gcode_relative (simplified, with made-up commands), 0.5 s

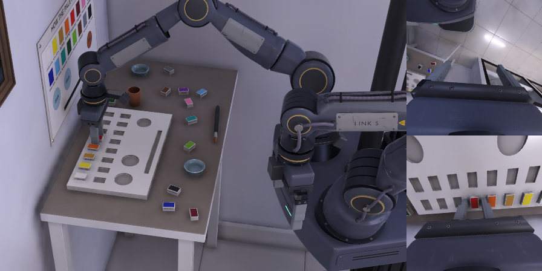R 608 -334 28, 0 0 -100, 34 94 0, 32. L 261 241 270, 0 0 -100, 0 100 0, 110. Base. Camera 643 1154 1209, -17 -76 -62, -98 20 3

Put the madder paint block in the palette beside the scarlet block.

T1 G91 G1 X-19.3 Y30.6 Z26.4 A0.0 B0.1 C-8.3 S31.9
